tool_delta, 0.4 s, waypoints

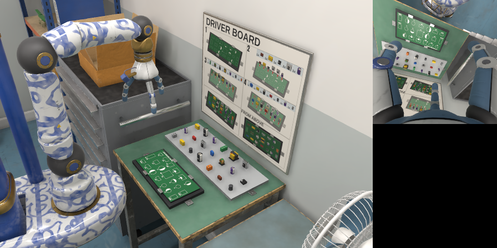R -141 574 1039, 0 100 0, -39 0 92, 140, tips 0 -78 147, 67 39 147, -67 39 147. Base. Camera 879, 0 55 84, 100 1 0

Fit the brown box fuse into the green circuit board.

R463470516500500498469t500514500i484491500m516491500 B500500500
